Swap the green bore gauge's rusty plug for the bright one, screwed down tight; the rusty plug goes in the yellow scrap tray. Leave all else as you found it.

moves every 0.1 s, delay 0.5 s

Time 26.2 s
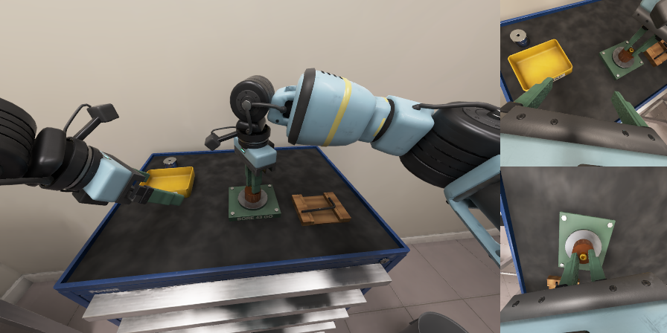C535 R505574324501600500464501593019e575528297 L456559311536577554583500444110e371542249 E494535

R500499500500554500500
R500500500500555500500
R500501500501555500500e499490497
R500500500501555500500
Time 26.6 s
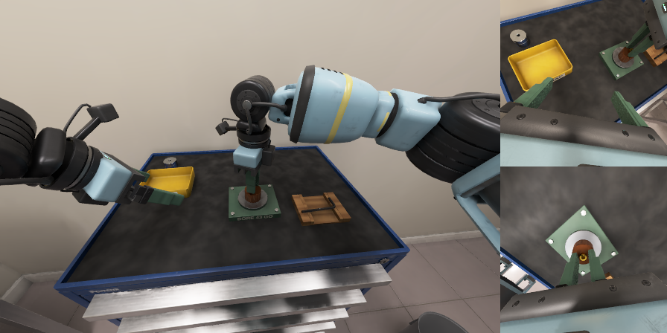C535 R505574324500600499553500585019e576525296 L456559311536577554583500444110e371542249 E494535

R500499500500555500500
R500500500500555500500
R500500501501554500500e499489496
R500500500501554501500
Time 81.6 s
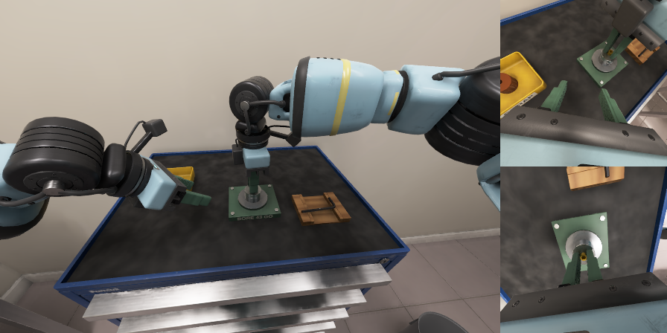C535 R505574324500600499516499401020e574515293 L473565314547573549572500431060e378546259 E494535

R500500500500447500500
R500500500500446500500
R500500500500446500500
R500500500500445500500e501506502
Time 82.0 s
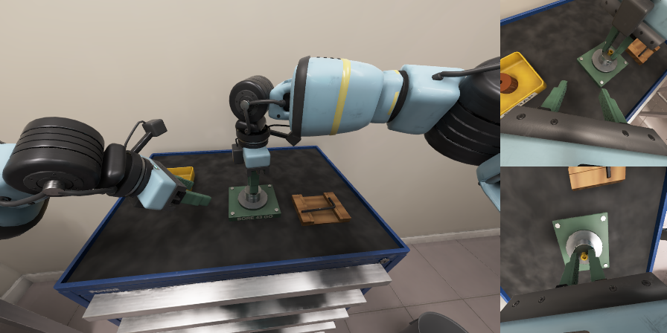C535 R504574324500600499518499402019e574515293 L473565314547573549572500431060e378546259 E494535

R500500500500445499500
R500500500500445499500
R500501500500445500500
R501500500500446500500
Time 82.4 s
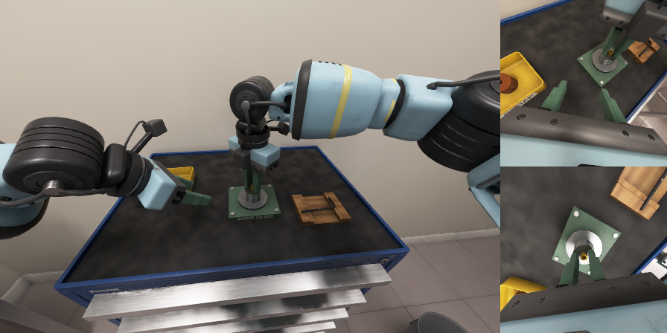C535 R504574324500600499578500438019e575519295 L473565314547573549572500431060e378546259 E494535

R500500500500446500500
R500500500500445500500
R500500500499445499500
R500500500500445499500e499504501
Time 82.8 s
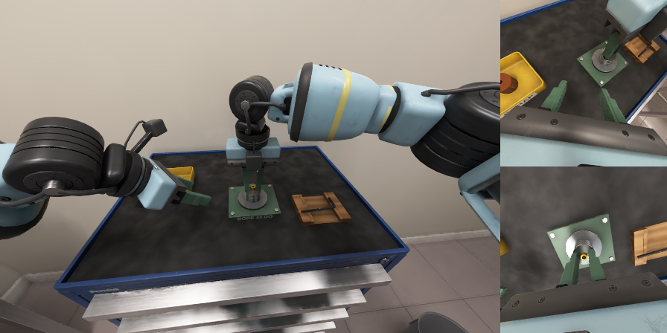C535 R504574324500600500599500515019e575523296 L473565314547573549572500431060e378546259 E494535

R500500500500445500500
R500500500500445500500
R500500500499445500500
R500500500499445500500
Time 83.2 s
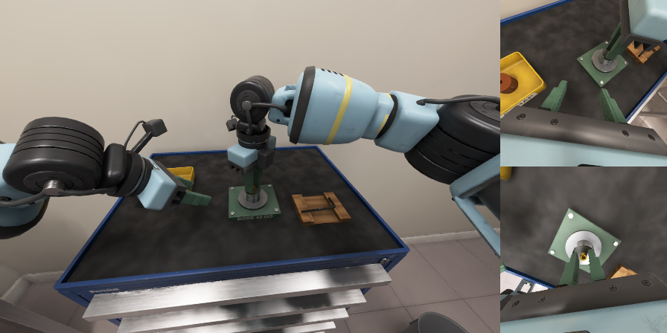C535 R505574324500600500557500582019e576526297 L473565314547573549572500431060e378546259 E494535

R500500500500446500500e499503501
R500500499500445500500
R500500500500445500500
R500500500500446500500
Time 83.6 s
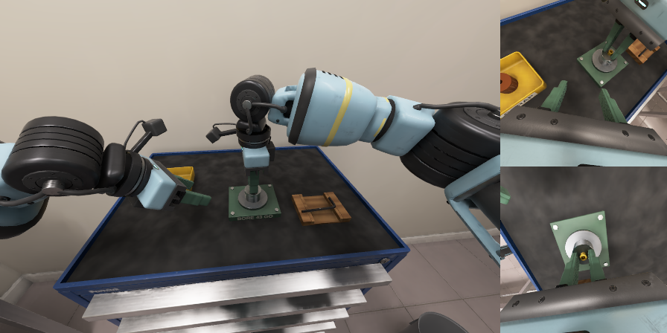C535 R505573324500600500479500598019e576528297 L473565314547573549572500431060e378545259 E494535

R500500500500446499500
R499500500500445499500
R499500500500445500500
R500500500500449500500e501502500
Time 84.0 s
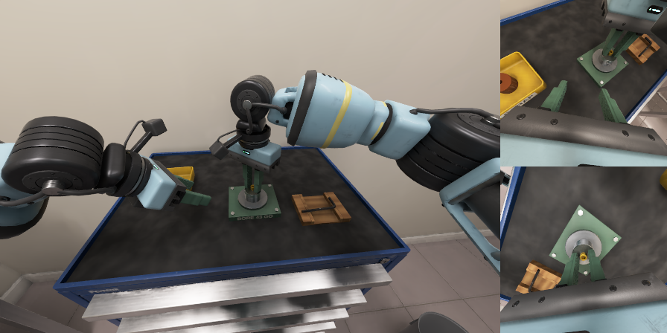C535 R505573323500600499414500551019e575531298 L473565314547573549572500431060e378545259 E494535

R501500500500468500500
R500500500500488500500
hold
hold
